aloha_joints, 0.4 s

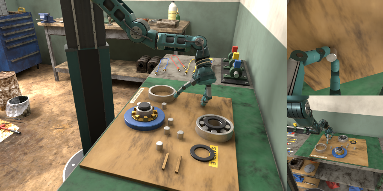R joints -60 39 48 -37 -69 -111, 404 431 41, 0 0 -100, -100 1 0, 84, tips 0 -20 153, 97 56 136, -16 9 153. Torso joints 782. Base. Camera 1130 -70 502, -85 27 -46, 31 95 -1
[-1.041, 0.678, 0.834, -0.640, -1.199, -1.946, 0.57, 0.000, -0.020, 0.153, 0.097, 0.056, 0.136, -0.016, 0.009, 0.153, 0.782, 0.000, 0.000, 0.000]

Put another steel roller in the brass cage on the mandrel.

[-0.992, 0.531, 1.258, -0.558, -1.363, -2.205, 0.47, 0.000, -0.013, 0.150, 0.097, 0.057, 0.135, -0.006, 0.003, 0.148, 0.782, 0.000, 0.000, 0.000]
